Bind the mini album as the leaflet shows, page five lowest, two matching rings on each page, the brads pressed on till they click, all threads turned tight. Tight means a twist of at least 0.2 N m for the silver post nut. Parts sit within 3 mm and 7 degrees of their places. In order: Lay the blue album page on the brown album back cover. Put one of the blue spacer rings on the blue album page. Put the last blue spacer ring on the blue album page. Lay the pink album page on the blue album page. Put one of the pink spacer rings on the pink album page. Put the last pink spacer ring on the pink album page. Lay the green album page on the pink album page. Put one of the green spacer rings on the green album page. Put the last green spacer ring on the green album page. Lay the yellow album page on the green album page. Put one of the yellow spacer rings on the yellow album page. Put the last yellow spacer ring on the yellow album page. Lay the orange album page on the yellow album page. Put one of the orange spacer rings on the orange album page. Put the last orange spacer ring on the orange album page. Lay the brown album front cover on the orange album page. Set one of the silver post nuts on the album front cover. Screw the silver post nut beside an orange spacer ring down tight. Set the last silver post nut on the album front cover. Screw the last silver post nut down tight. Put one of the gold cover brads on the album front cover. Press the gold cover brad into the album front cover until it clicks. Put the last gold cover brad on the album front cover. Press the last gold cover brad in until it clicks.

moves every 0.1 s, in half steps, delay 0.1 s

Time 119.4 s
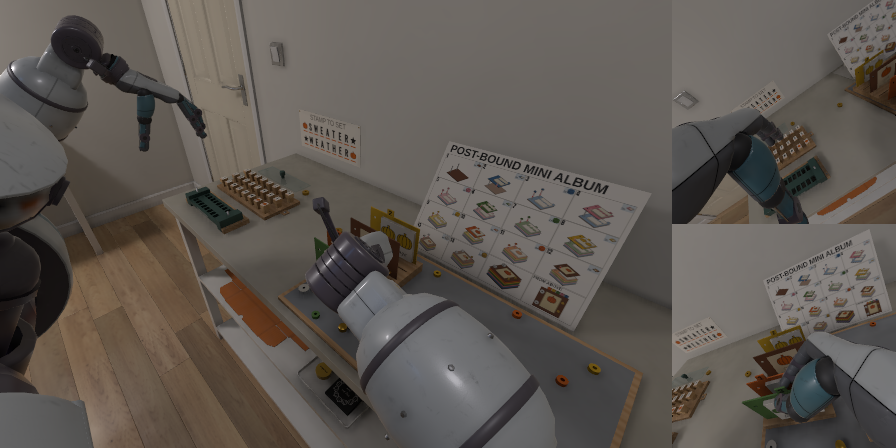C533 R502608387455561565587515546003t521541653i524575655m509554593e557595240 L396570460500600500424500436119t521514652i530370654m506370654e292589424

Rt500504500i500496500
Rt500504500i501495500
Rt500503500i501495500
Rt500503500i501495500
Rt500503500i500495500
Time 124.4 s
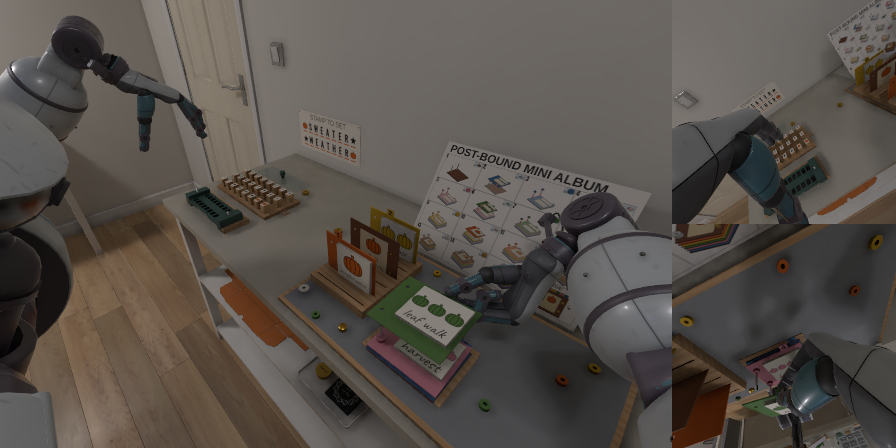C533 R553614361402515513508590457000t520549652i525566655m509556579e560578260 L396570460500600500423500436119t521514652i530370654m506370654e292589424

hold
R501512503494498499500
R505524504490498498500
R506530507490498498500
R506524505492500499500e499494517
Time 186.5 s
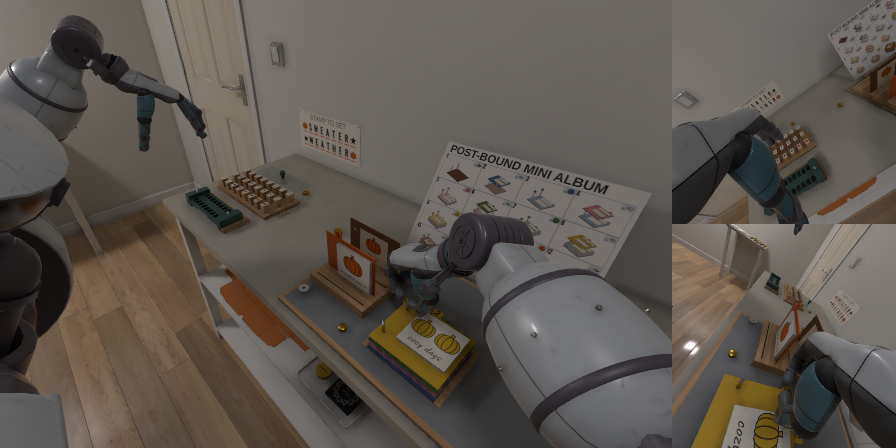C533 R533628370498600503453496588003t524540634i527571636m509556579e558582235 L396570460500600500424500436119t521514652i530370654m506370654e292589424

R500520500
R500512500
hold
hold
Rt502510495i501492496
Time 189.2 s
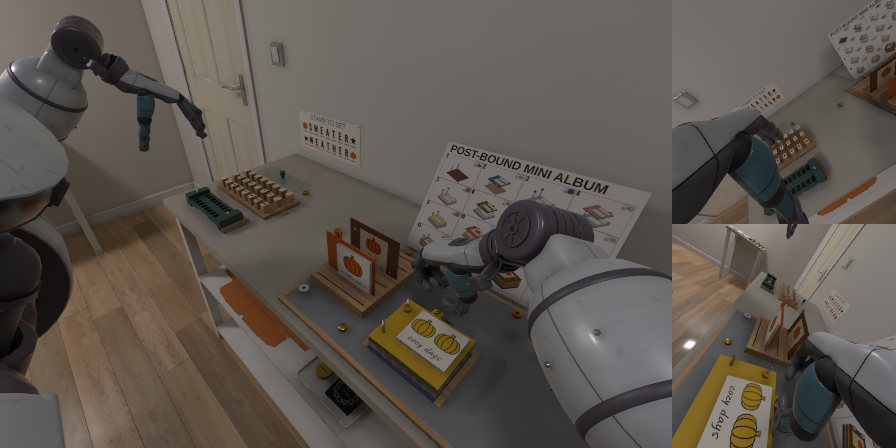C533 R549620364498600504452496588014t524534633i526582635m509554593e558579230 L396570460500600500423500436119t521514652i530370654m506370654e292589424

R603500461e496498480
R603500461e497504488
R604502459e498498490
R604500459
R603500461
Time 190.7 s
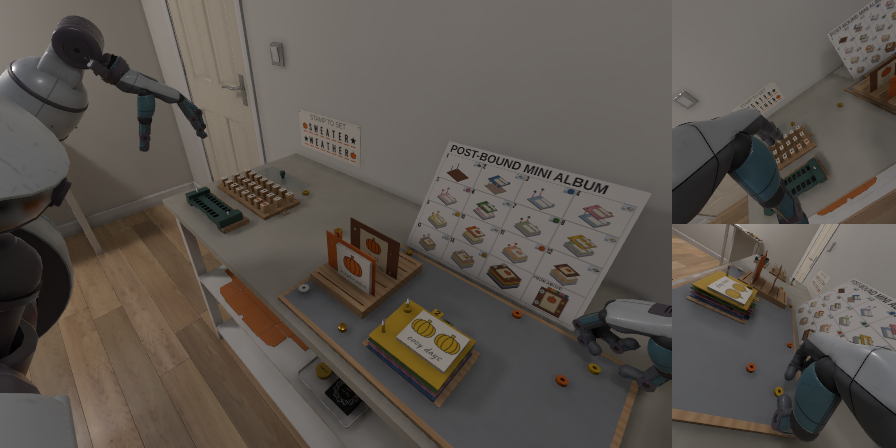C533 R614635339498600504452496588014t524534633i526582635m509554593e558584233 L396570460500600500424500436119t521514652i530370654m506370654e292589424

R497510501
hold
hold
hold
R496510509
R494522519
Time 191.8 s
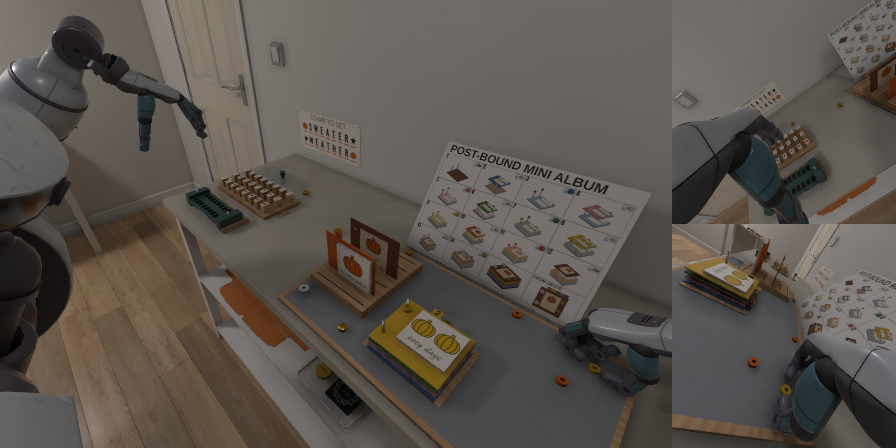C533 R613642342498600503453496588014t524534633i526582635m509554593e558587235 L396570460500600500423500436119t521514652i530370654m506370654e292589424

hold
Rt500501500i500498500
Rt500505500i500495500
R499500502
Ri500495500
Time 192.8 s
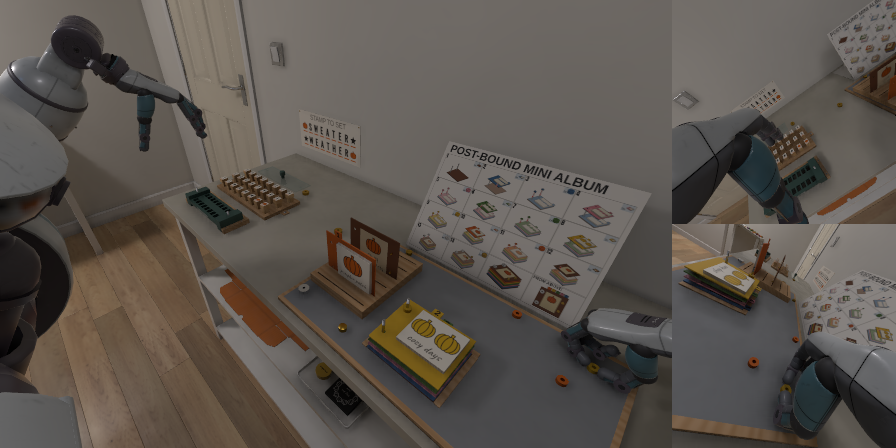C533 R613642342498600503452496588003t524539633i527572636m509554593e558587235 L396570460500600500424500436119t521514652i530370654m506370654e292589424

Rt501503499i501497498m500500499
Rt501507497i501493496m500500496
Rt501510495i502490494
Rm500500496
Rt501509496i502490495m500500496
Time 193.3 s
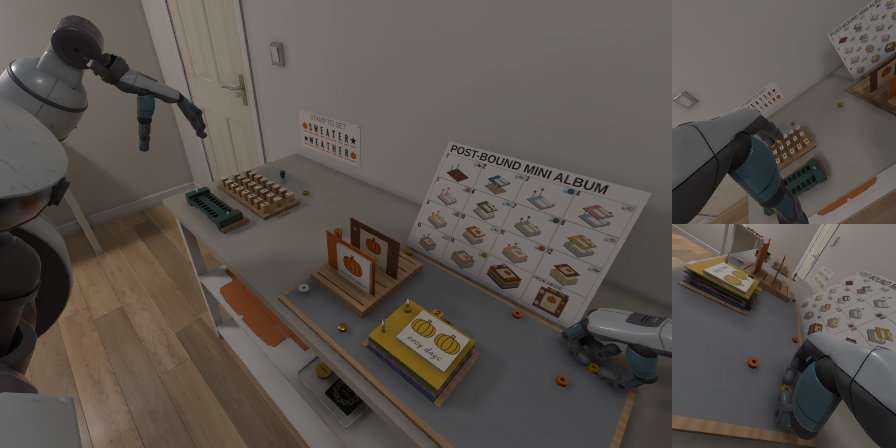C533 R613642342498600503452496588003t524540633i527572636m509554589e558587235 L396570460500600500424500436119t521514652i530370654m506370654e292589424

Rt500506498i501493497m500500496
Rt500505498i501494497m500500496
Rm500500496
R500498500t501505498m500500496
R500496500m500500496
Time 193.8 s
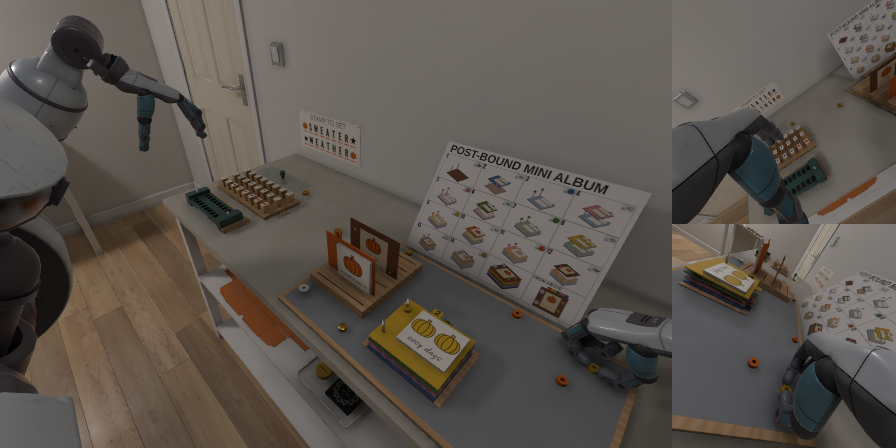C533 R613642342498600503453496588003t524540633i527572636m509554583e558587235 L396570460500600500424500436119t521514652i530370654m506370654e292589424

R502494501
R500492500m500501497
R500494500
hold
hold
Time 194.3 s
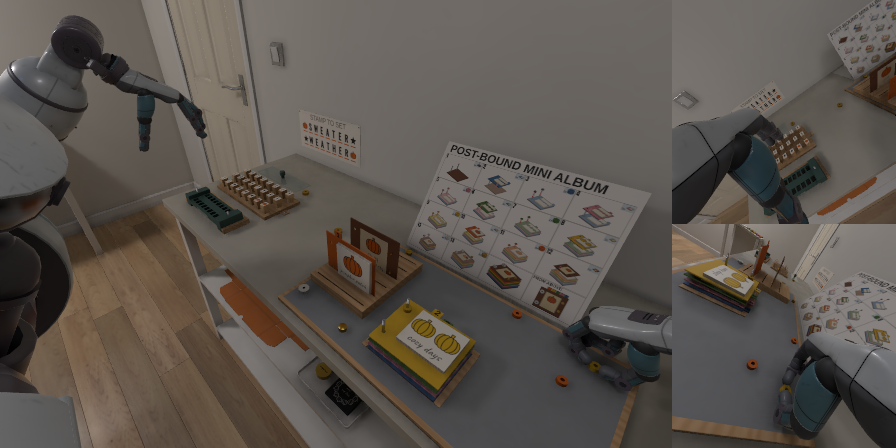C533 R613641342498600503452496588003t524540633i527572636m509555579e558587235 L396570460500600500424500436119t521514652i530370654m506370654e292589424

hold
R496480500
R488458501
R476434505e500472485
R460424506e499466478
R440424510e496468470
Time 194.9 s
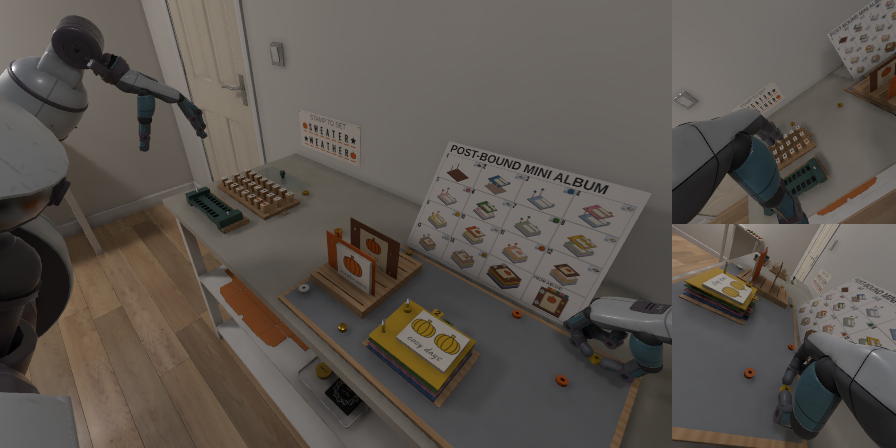C533 R609631343498600504453496588003t524540633i527572636m509555579e558582232 L396570460500600500424500436119t521514652i530370654m506370654e292589424

R422438513m500501500
R408464513t500506498i501493497
R400484516t501507497i502492496
R396498517t501508497i502491496e492494468
R395500518t501509496i502490494
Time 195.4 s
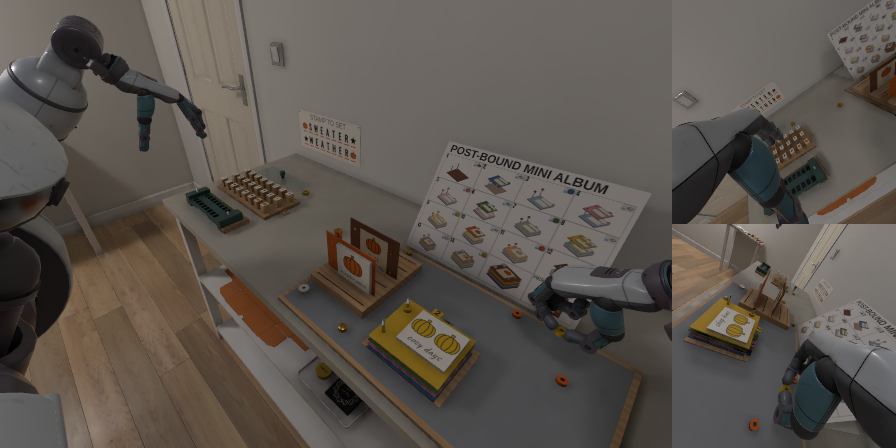C533 R587620346499600503453497588004t524540633i527572636m509556579e556579223 L396570460500600500424500436119t521514652i530370654m506370654e292589424

R395500518t501510496i502489494
R393498518t501511495
R394500516
R396500517e497496492
R395500518e499494497
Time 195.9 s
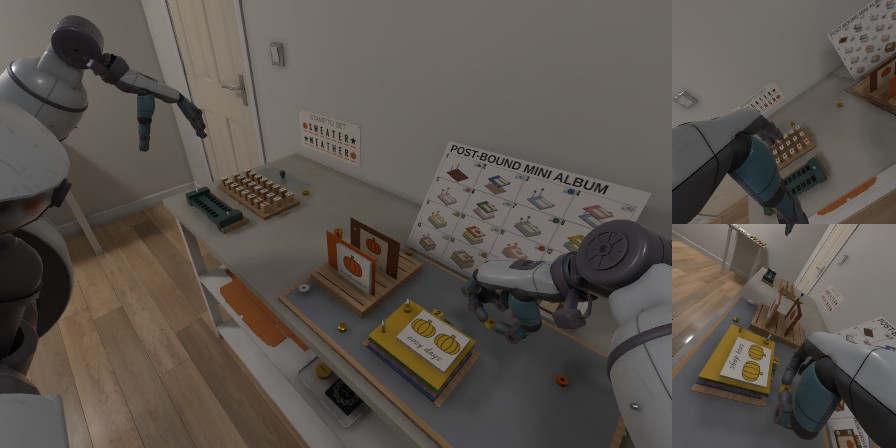C533 R560620351499600503453497588003t524540633i528572636m509556579e554579219 L396570460500600500424500436119t521514652i530370654m506370654e292589425

R395500518e501496503
R393502518e503500508
R398500517e504498511
R405498516e505498513
R415500512e505498518
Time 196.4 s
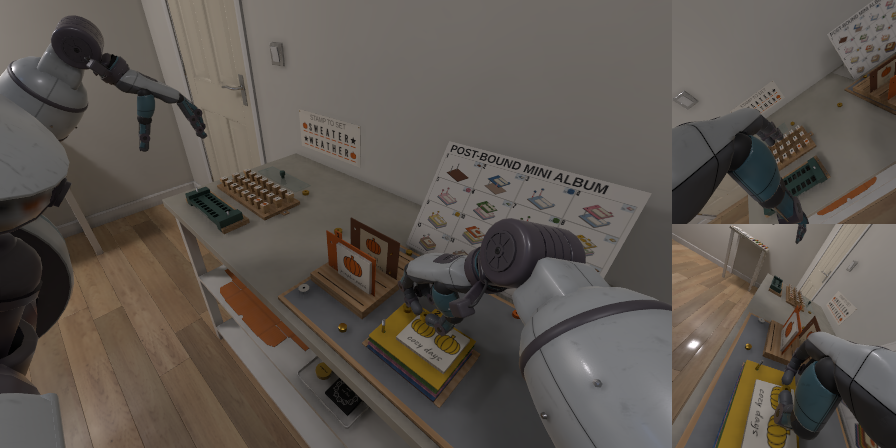C533 R535620355499600503453497588003t523540633i528572636m509556579e555578220 L396570460500600500424500436119t521514652i530370654m506370654e292589424

R434500510
R456500509
R479500504
R493502501t502508497i500492495
Rt502505498i500494496
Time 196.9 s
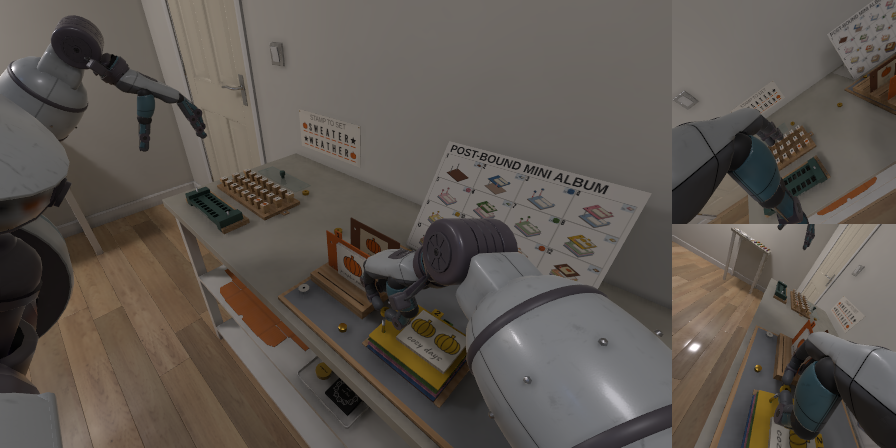C533 R520620358499600503453497588003t523540633i528572636m509556579e556577224 L396570460500600500424500436119t521514652i530370654m506370654e292589425

Ri500494497
hold
R500504500
R501510498
R499512497
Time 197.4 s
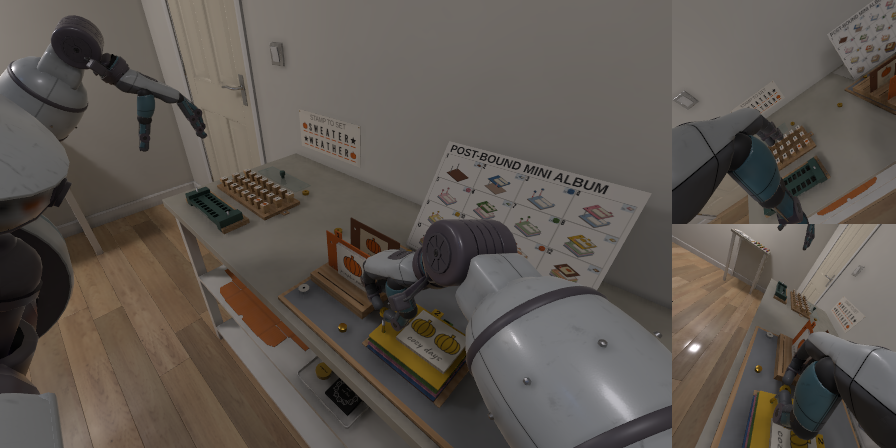C533 R520620358498600503453496588004t525540633i527572636m509556579e556578224 L396570460500600500424500436119t521514652i530370654m506370654e292589425

R499512497
R500510500
R500510500
R500508500
R500506500
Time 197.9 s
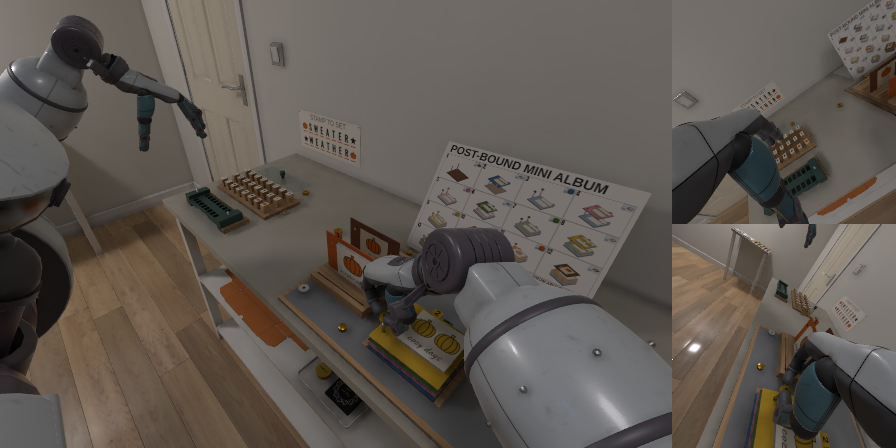C533 R520623358498600503453496588004t525540633i527572636m509556579e556579223 L396570460500600500424500436119t521514652i530370654m506370654e292589425

R500506500
R500510500
R500512500
R500510500
R500506500
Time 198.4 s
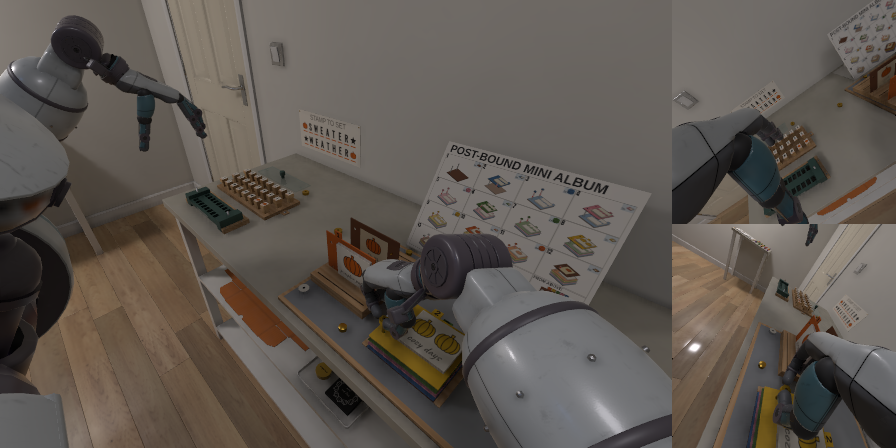C533 R520625358498600503453496588004t525540633i527572636m509556579e556580223 L396570460500600500424500436119t521514652i530370654m506370654e292589425

hold
hold
hold
R500510500
R500522500
R500526500
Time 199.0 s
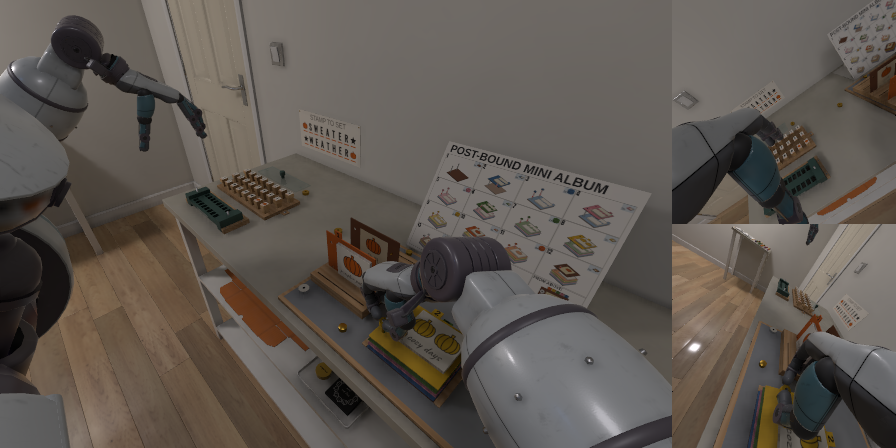C533 R520628358498600503453496588004t525540633i527572636m509556579e556581223 L396570460500600500424500436119t521514652i530370654m506370654e292589425

R500522500t500505498
hold
R501504498
Re500492496
hold
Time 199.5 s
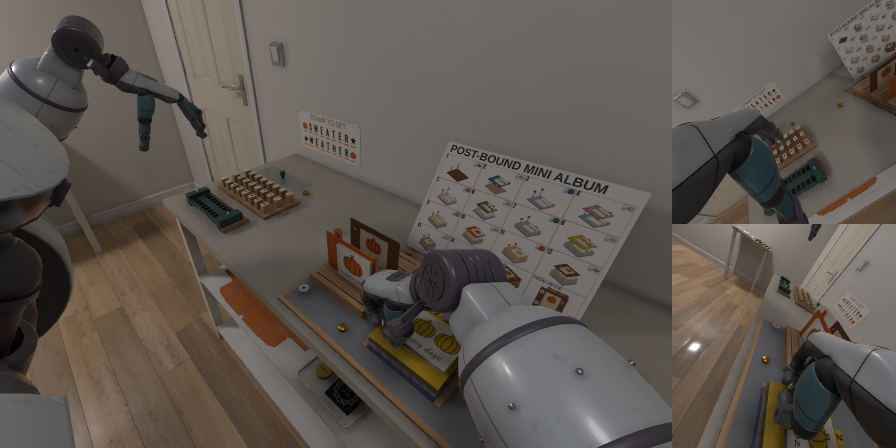C533 R520631358498600503453496588004t525540633i527572636m509556579e555582223 L396570460500600500424500436119t521514652i530370654m506370654e292589424

hold
Rt500504499i501495498
R500500500t500501499i500498499
Rt500499500i500501500
hold
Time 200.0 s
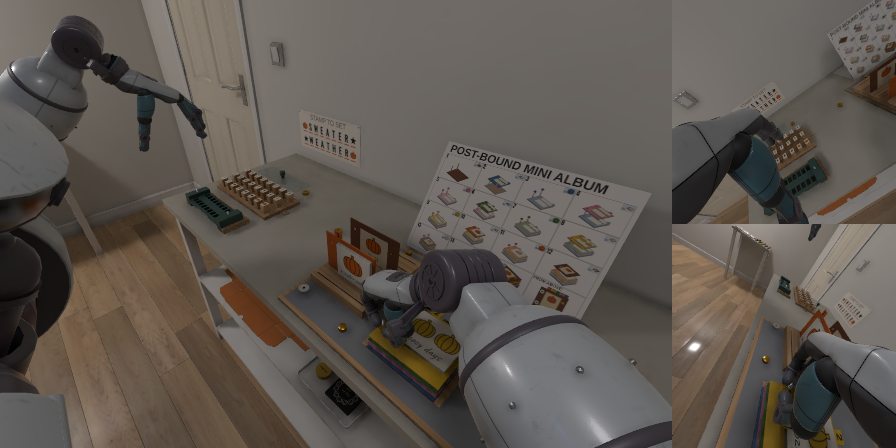C533 R520631358498600503453496588004t524540633i527572636m509556579e555581223 L396570460500600500424500436119t521514652i530370654m506370654e292589424

Rt500498500i500502500
Rt500498500
Rt500496500i499506499m500499506
Rt500498500m500498509
Rt500499500m500498509
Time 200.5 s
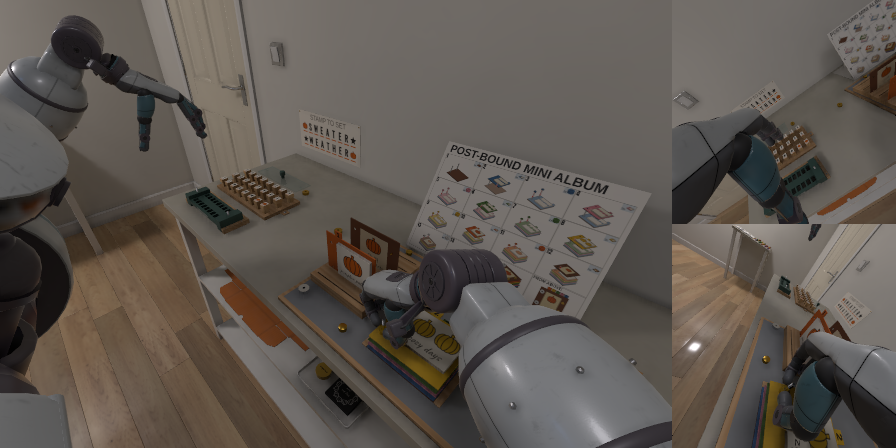C533 R520631357498600503453496588009t524537633i526576636m509555582e555581223 L396570460500600500424500436119t521514652i530370654m506370654e292589424

Rt500501500m500500507
Rm500500505
Rt500501500m500500504
hold
hold
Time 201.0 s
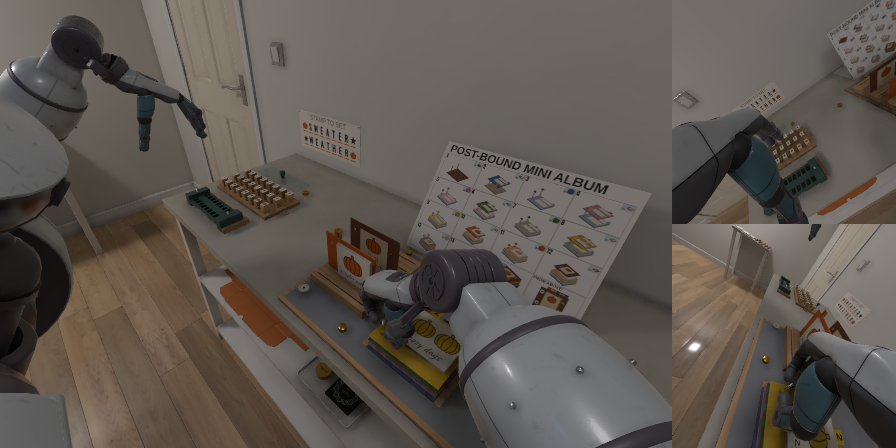C533 R520631358498600503453496588009t524537633i526579636m509554592e555581223 L396570460500600500424500436119t521514652i530370654m506370654e292589424

R500480500
R500462500
R500456500
R500464500
R500478500
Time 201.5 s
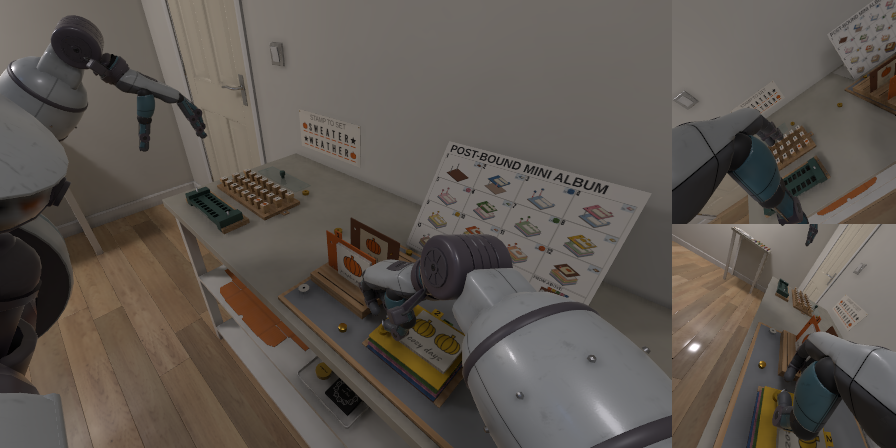C533 R520623357498600503453496588009t524538633i526579636m509554592e556579223 L396570460500600500424500436119t521514652i530370654m506370654e292589424

R500492500
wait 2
Rt500499501i500501502
Rt500492509i497511512
Rt501476519i496530519
Rt501458518i496542514
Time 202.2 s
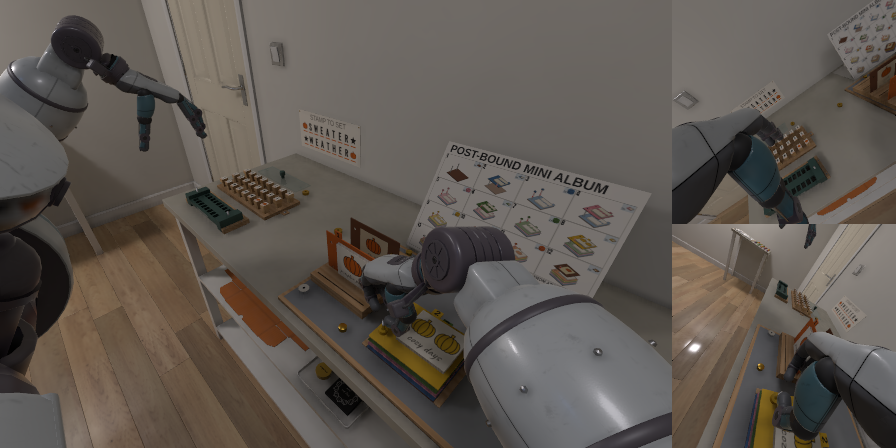C533 R520622357498600503453496588017t524533639i524586644m509554592e556579223 L396570460500600500424500436119t521514652i530370654m506370654e292589424

Rt499461510i499536505
Rt498474501i500518499
Rt497488498i501508498
Ri500503499
hold
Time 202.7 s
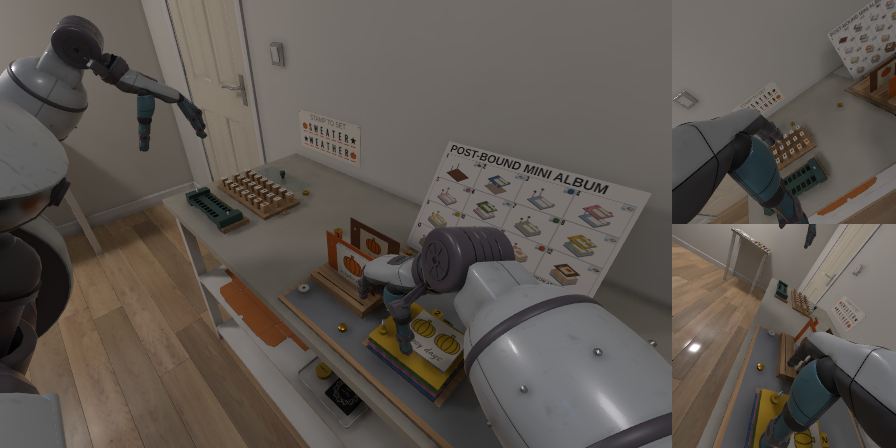C533 R520622357498600503453496588082t522488653i522628653m509554592e556579223 L396570460500600500424500436119t521514652i530370654m506370654e292589424

hold
hold
R499490506500506504500t500507501i500489502
R497480512501512507500t500510501i500486502
R494470517501518512500t500512501i500485502
R493466521502520514500t500511500i500488500e502486505
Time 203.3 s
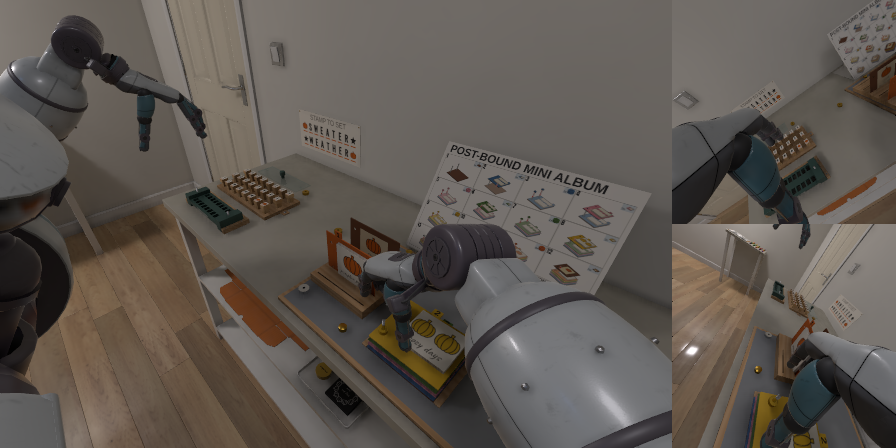C533 R519620359495600504458494590070t522495653i522618654m509554592e556578224 L396570460500600500424500436119t521514652i530370654m506370654e292589424

R491460525502522516500t499510500i499489500
R491458525502526516500t499511500i499489500
R490456526503526519500t500511500i500489500
R490458526503526519500t500511500i500489500
R492460527503528519500t500510500i501489500
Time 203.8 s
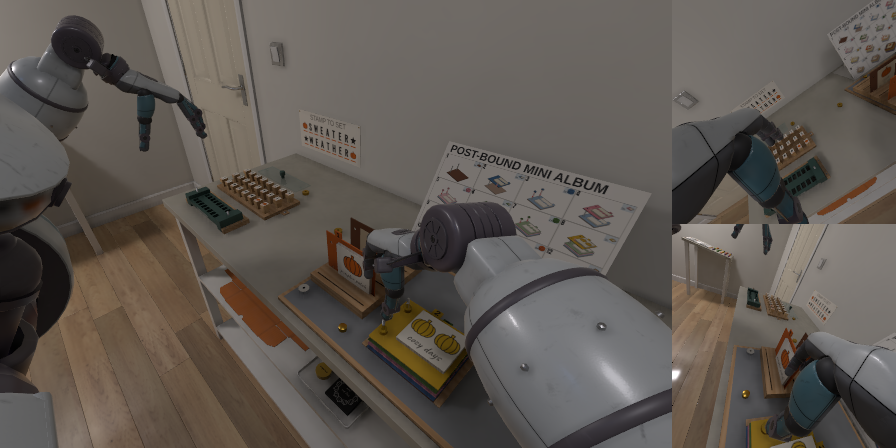C533 R516609366481598508480488597045t521512653i521600655m509554592e557575227 L396570460500600500424500436119t521514652i530370654m506370654e292589425

R492466527503528519500t500510500i501489500
R490472526503526517500t500509500i501489500
R490478526503526517500t500510500i501489500e501486507
R491486525503528519500t500510500i501489500
R489494524503528519500t500510500i501490500
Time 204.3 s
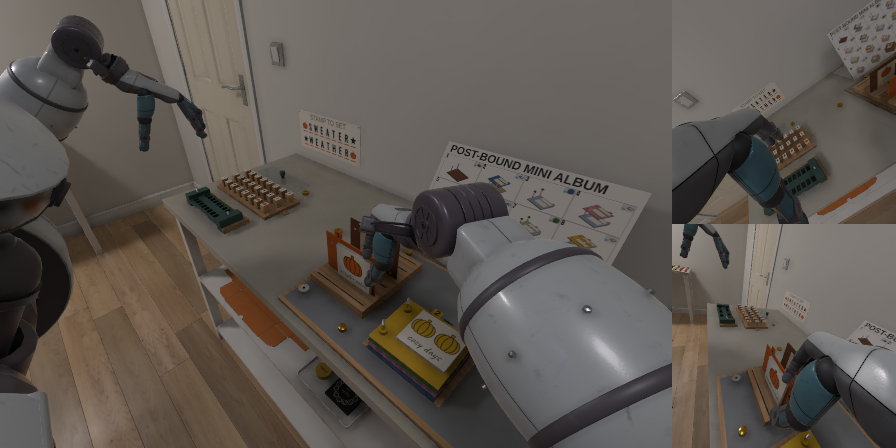C533 R514601373468594516506485599022t521526654i523584655m509554592e557572229 L396570460500600500424500436119t521514652i530370654m506370654e292589424

R488500526503526519500t500511500i501495500
R488500526503526517500t500504500i500499500
R490502526503528517500t501509497i502490497m500500499
R488502526503528519500t500501500i500499500m500500501
R488502526503526519500t500504500
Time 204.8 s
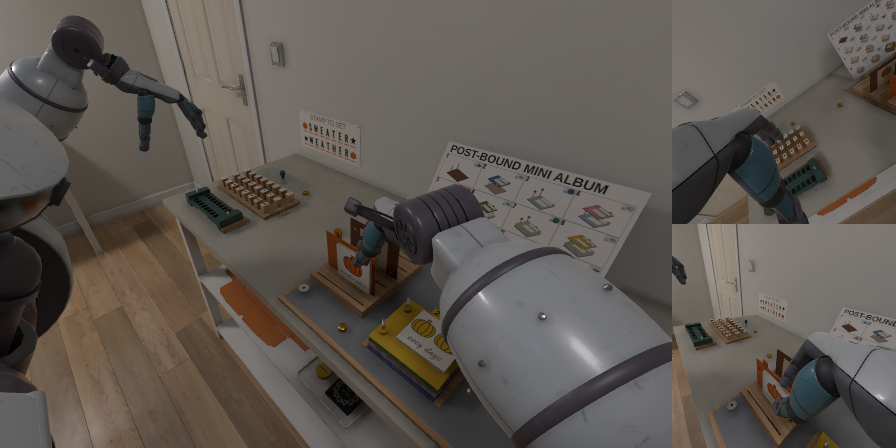C533 R511600380459587527533487594004t522539652i524572654m509554592e558574232 L396570460500600500424500436119t521514652i530370654m506370654e292589424

R489502524503526517500t501509498i501493498m500500499
R489502524503528517500t500499500i500501500m500501500e503506519
R488502526503528519500t500499500
R488500526503528519500t500508498i501494498m500500498
R488502526501526518500t499499501i499503501m499500500
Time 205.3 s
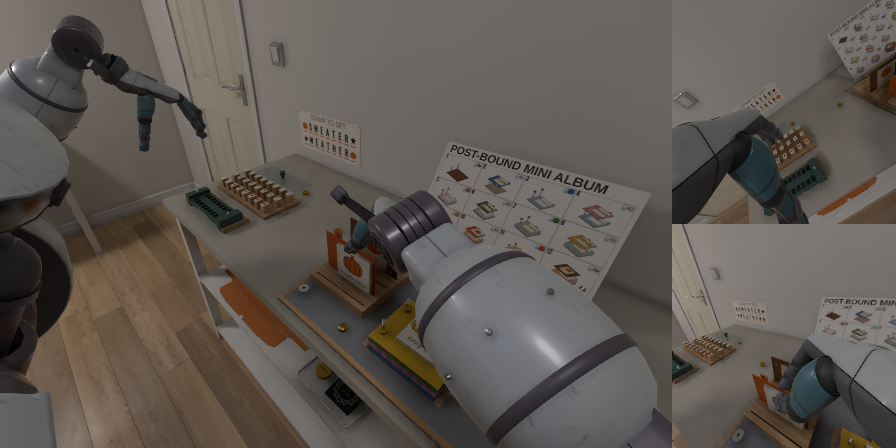C533 R508600387453580538554491584002t522541652i524573654m509555593e559576235 L396570460500600500423500436119t521514652i530370654m506370654e292589424

R488502526501526518500t500502500i500499500
R488502526503528519500t499495502i499507502
R487502525503528517500m500500501
R487502525503528517500e502516538
R487502525502526516500t500499500
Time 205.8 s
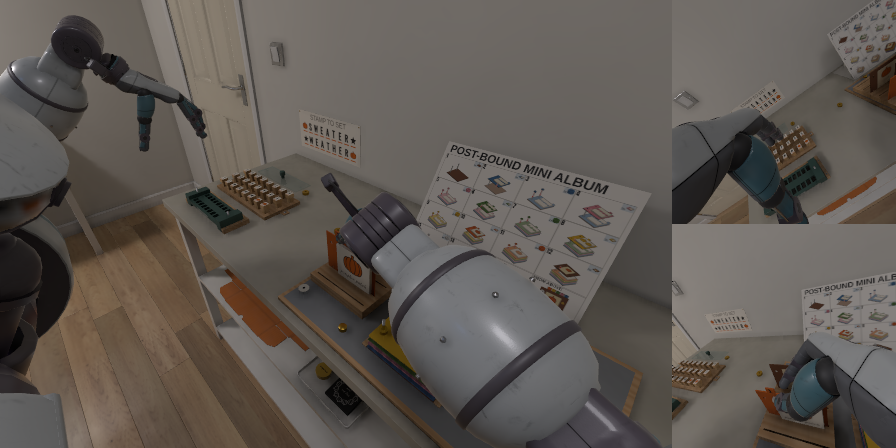C533 R504600395452570553575502566003t521542653i524575655m508555593e560582246 L396570460500600500424500436119t521514652i530370654m506370654e292589425

R489502524502524516500
R487502523502522516500
R489502519501522513500
R491502516500516511500
R495502511501512507500
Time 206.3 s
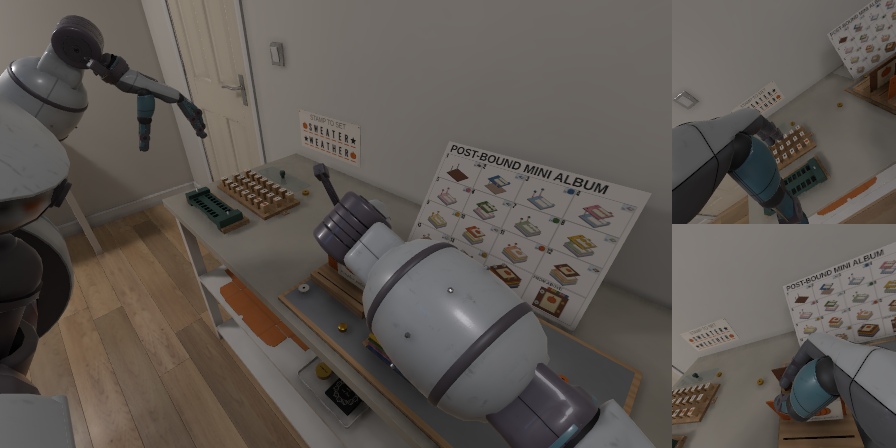C533 R502601400454563563585512551003t521541653i524575655m508555593e560586254 L396570460500600500424500436119t521514652i530370654m506370654e292589425

R498500505
hold
R500498500500500500500
R500500500
R500504500
R503518499
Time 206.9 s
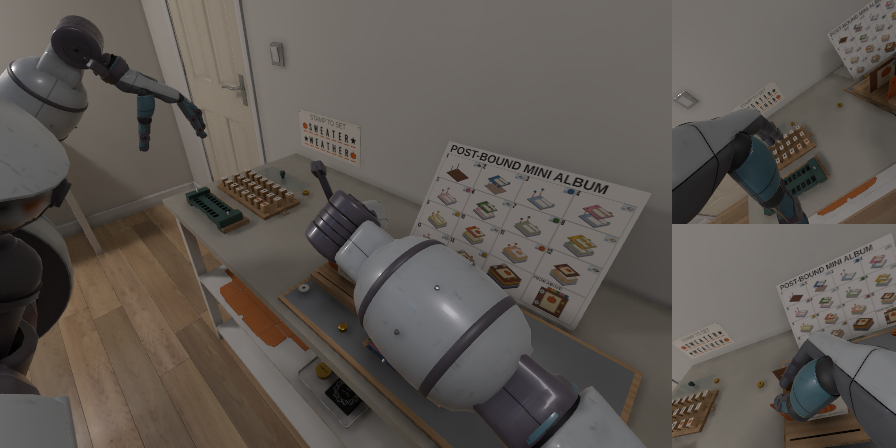C533 R501601402456561565588514546003t521541653i524575655m508554593e560588257 L396570460500600500424500436119t521514652i530370654m506370654e292589425

R503532497e498512490
R503536497
R503530499
R500520500
hold
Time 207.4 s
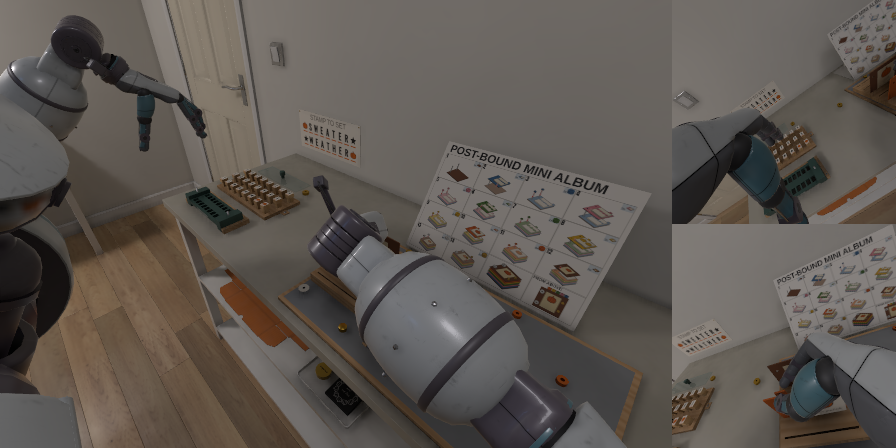C533 R502608402455561565587514546004t521541653i524575655m508554593e559591255 L396570460500600500424500436119t521514652i530370654m506370654e292589424

hold
hold
Rt500504500i500497500
Rt500505500i500496500
Rt500505500i500496500
Rt500505500i500496500
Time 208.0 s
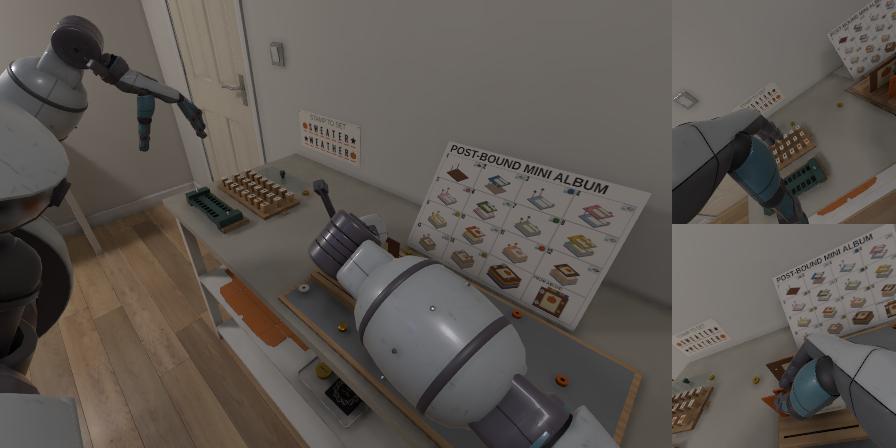C533 R502608402455561565588514546000t521544653i524572655m508554593e559592255 L396570460500600500424500436119t521514652i530370654m506370654e292589424

Rt500504500i500496500
Rt500504500i501495500
Rt500504500i501495500
Rt501506498i501494498m500500499
Rt501513495i502488495m500499496
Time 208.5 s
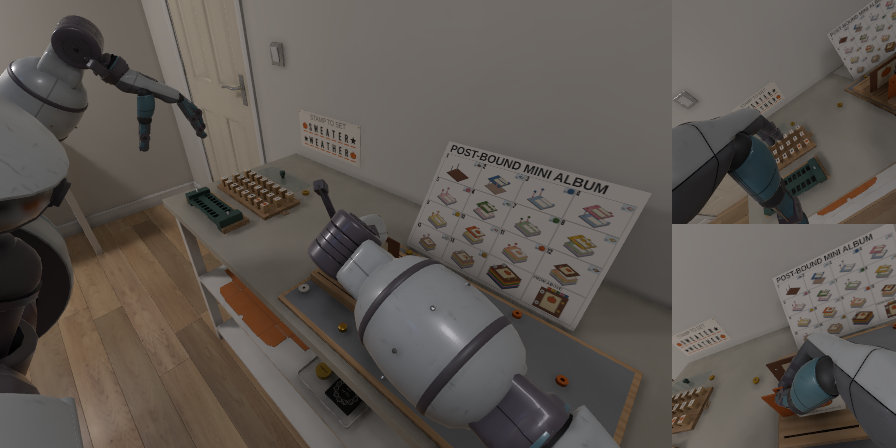C533 R502608402456561565588514546000t521548654i525568656m508554593e559591255 L396570460500600500424500436119t521514652i530370654m506370654e292589425

Rt502518492i503483492
Rm500500496
Rt502517494i503482493m501500496
Rm501500496
Rm500500496
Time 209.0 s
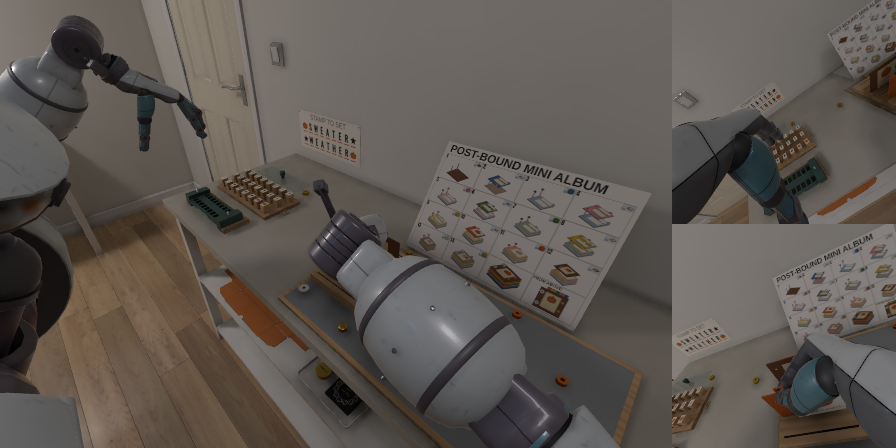C533 R502608402455561565588514546000t521550652i525567654m508554588e559592255 L396570460500600500424500436119t521514652i530370654m506370654e292589424

Rt503517494m500500496
R500488500
R500468500m500500496
R504442495e504464500
R511422490e506448492
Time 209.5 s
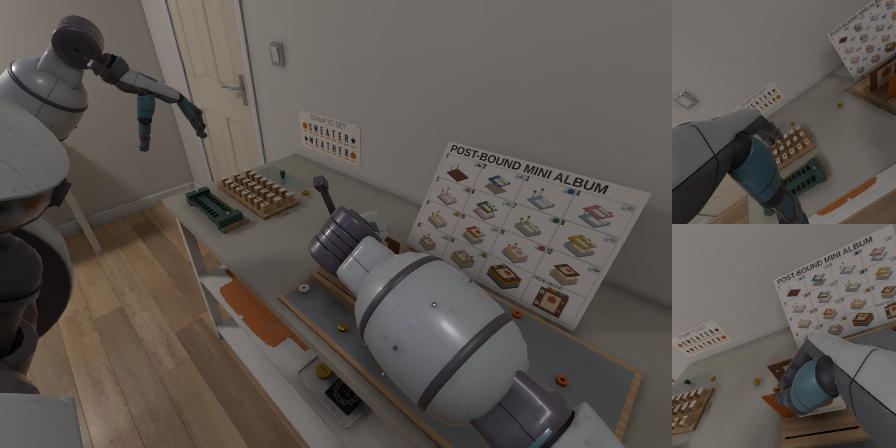C533 R502605402455561565588514546000t521550653i525567655m509554582e559590256 L396570460500600500424500436119t521514652i530370654m506370654e292589425

R523410478m500501498e504442476
R536412464497500501500e504448458
R553430451496500505500e500454432
R570456442494500508500e494468412
R583474437491500509500e489482407
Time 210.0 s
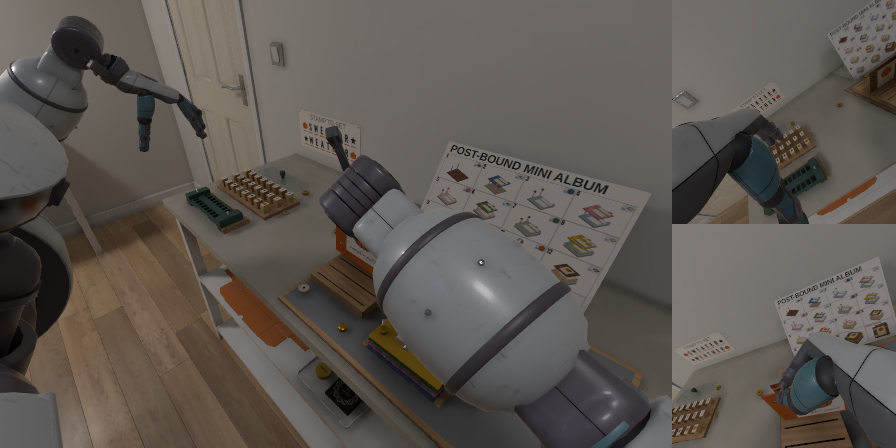C533 R511584393454561564587517546000t521550653i525567655m509555579e560576242 L396570460500600500423500436119t521514652i530370654m506370654e292589424

R588486437488500512500e487488413
R584492446484500515500e487488431
R577498460478502521500e492484464
R560506479472502523500e500482500
R540510498471502524500
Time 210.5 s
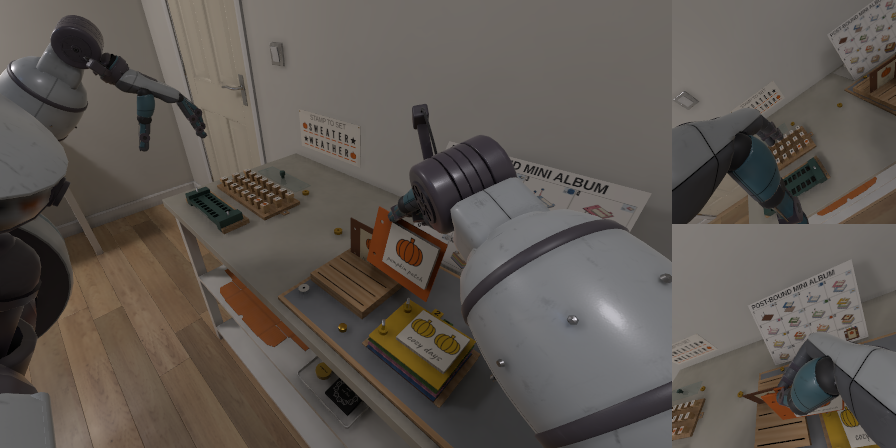C533 R531581379446563556584536541000t520550653i525567655m509555579e557572228 L396569459500600500424500436119t521514652i530370654m506370654e292589424

R529512509471502524500
R526516512469504525500
R525520509470504524500
R524522506470504524500t505517494i503483493m500501500
R522526505471504524500
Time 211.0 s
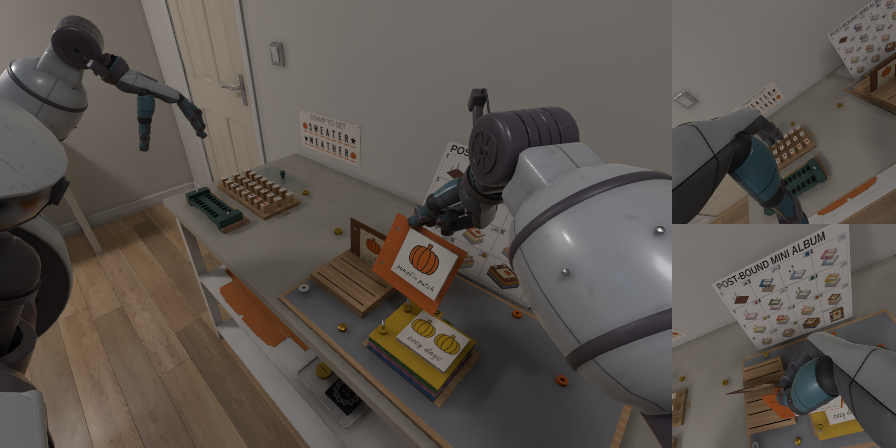C533 R538586380433561541573563526000t520550652i525567655m509555579e559571240 L396570460500600500424500436119t521514652i530370654m506370654e292589424

R522528505471504524500
R521532503470502524500e503496541
R518532499470502524500
R517534497471502524500
R515538496471504524500
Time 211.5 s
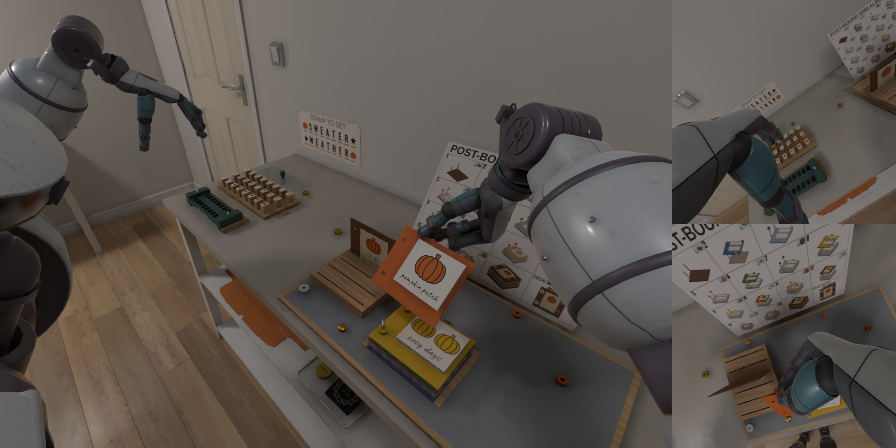C533 R543593379420554529557582505000t520550653i525567654m509556579e560571251 L396570460500600500424500436119t521514652i530370654m506370654e292589424

R514540493471504524500t506517494
R513542491470502524500
R509544489470502524500
R508544486471504524500
R506546483471504524500e499516526
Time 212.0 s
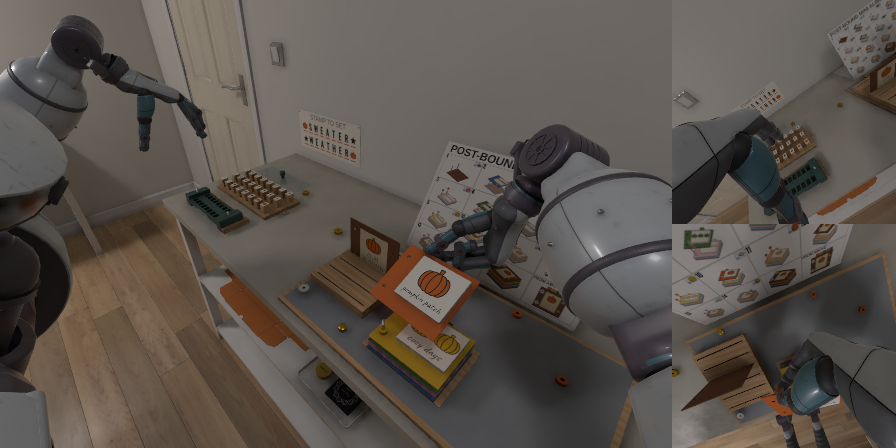C533 R546603377411540519537591481000t520550653i525567654m509556579e560576260 L396570460500600500424500436119t521514652i530370654m506370654e292589424

R505546480471502524500e498516523
R501544478471502524500
R498542479475502522500t507518494e498516519
R499536482479502517500e499504513
R499524487483500512500e499496513
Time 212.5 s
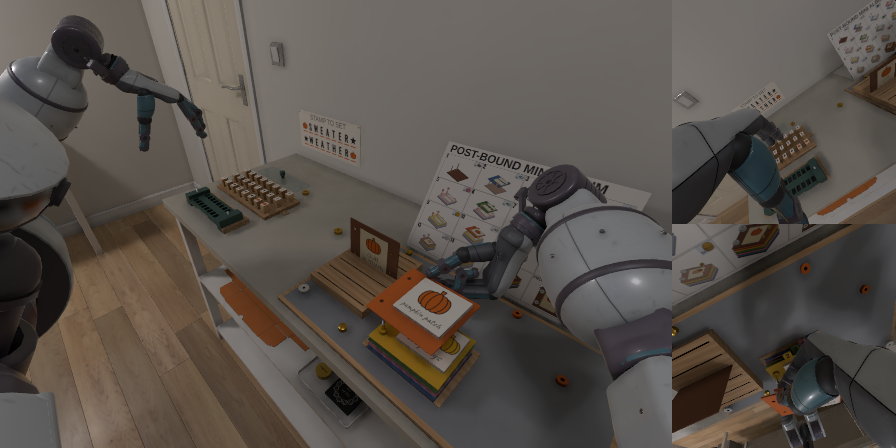C533 R546614371404524514517589458000t520550653i525567654m509556579e560580265 L396570460500600500424500436119t521514652i530370654m506370654e292589424

R498514490490500508500e499494506
hold
hold
R500500500
hold
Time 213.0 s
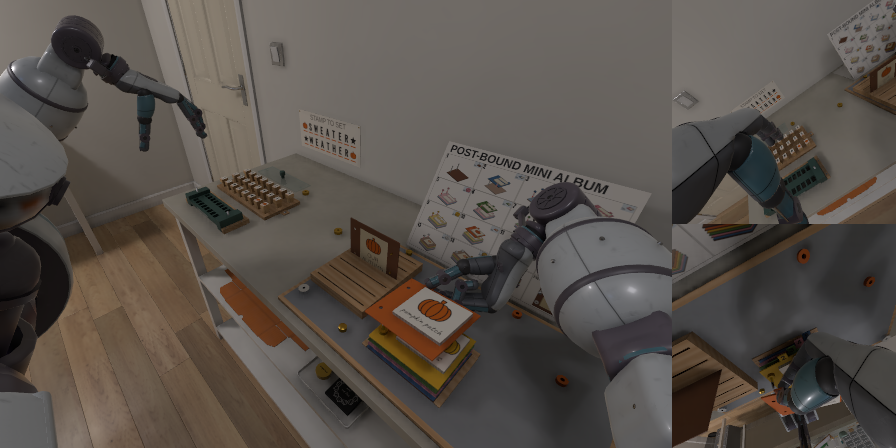C533 R546616370403520513512587453000t520550653i525567655m509556579e560579266 L396570460500600500424500436119t521514652i530370654m506370654e292589424

R502506501498496499500
R501516503497492501500e499494522
R502522505497488503500t508518494i503484494e497492527
R504522506497488501500e497490527
R503516503497492501500e497492521
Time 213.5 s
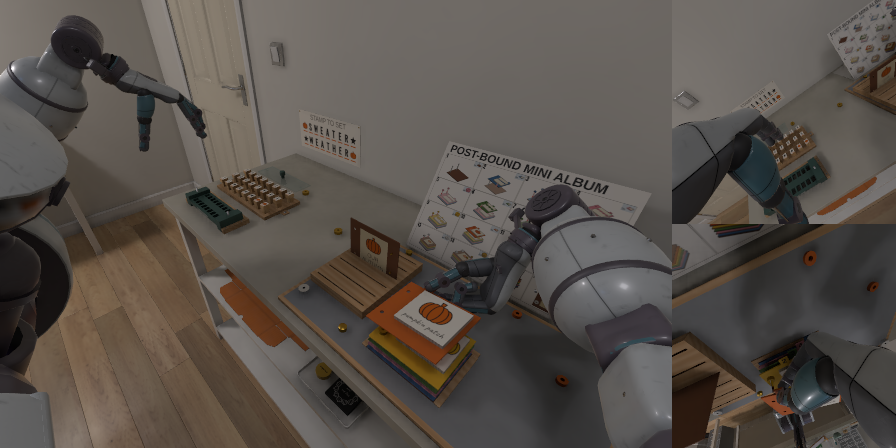C533 R546619370402519507514587452000t520551653i525567655m509556579e560578271 L396570460500600500424500436119t521514652i530370654m506370654e292589424

R500508500500496500500
hold
hold
hold
R501498503496500500500
